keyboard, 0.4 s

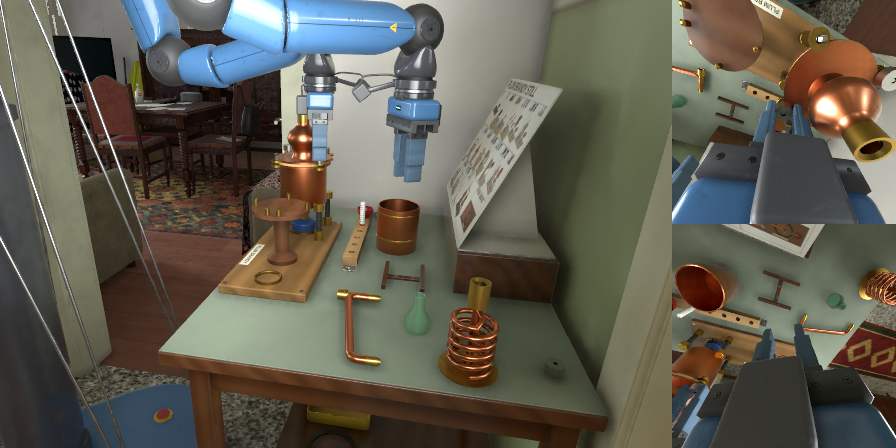R 126 182 742, 0 100 -1, 31 -1 -95, 30. L -30 186 904, 0 100 0, -6 0 100, 24. Base. Camera 1176, 1 35 94, 100 -2 0

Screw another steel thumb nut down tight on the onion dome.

L> z15
